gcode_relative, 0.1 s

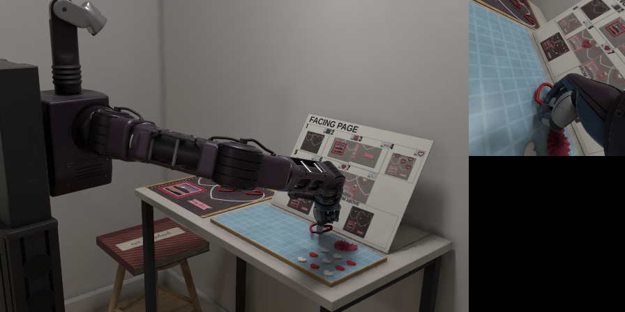R 489 -425 32, 0 -1 -100, 83 56 0, 0, tips 15 30 90, 16 45 91, 5 37 55, -8 34 49, -18 34 44. Base. Camera -481 -1122 564, 67 69 -27, 72 -69 1

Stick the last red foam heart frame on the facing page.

G91 G1 X0.3 Y1.9 Z0.2 A0.0 B0.0 C0.0 S0.2
